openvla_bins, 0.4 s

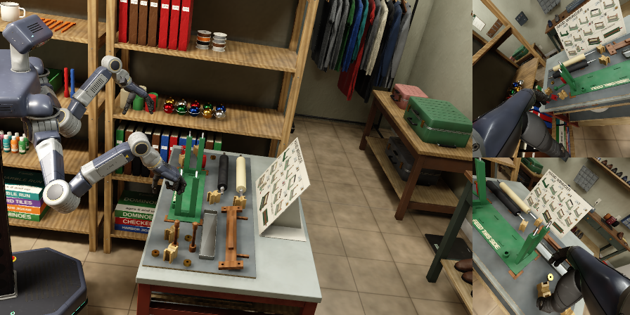R -254 121 1698, -17 84 52, 95 0 31, 71, tips 15 5 124, 23 89 125, 6 91 125, -10 40 66, -21 39 60. L -428 -200 2015, -14 88 46, -90 7 -42, 96, tips 15 12 123, 21 -106 124, 4 -106 125, -13 -107 122, -28 -104 102. Base. Camera 1114, 14 -88 -46

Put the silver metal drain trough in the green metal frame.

190 175 153 138 154 144 190 128 126 128 128 129 128 128 128 128 128 128 128 128 128 128 128 128 128 128 128 128 255 128 128 128 128 128 128 128 128 128 128 128 128 128 128 128 128 128 128
